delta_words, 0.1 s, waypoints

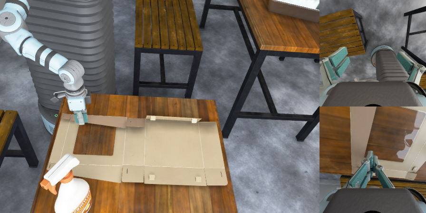R -211 849 668, 3 100 -3, 17 -4 -99, 0. L 190 652 1393, 0 100 0, -15 0 -99, 120. Camera 1610, 7 74 67, 100 -10 0

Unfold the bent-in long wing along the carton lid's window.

R right 4 down 23 away 1 tipaway 0 L right 0
